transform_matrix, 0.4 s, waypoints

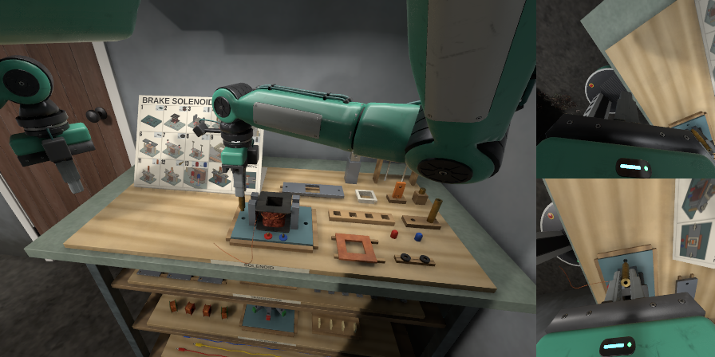R 442 -141 122, 0 0 -100, 99 -16 0, 15. L 377 194 177, 1 -1 -100, 64 -77 1, 0. Base. Camera -66 -195 448, 86 -2 -50, -3 -100 0
right matrix: 0.156 0.988 -0.002 0.442 0.988 -0.156 0.001 -0.141 0.001 -0.002 -1.000 0.122; gripper: 0.015
left matrix: 0.772 0.636 0.007 0.377 0.636 -0.772 -0.005 0.194 0.002 0.008 -1.000 0.177; gripper: 0.000
base: 0.000 0.000 0.000

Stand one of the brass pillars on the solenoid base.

right matrix: 0.156 0.988 0.001 0.442 0.988 -0.156 0.002 -0.143 0.003 0.001 -1.000 0.104; gripper: 0.000
left matrix: 0.772 0.636 0.007 0.377 0.636 -0.772 -0.004 0.194 0.003 0.008 -1.000 0.177
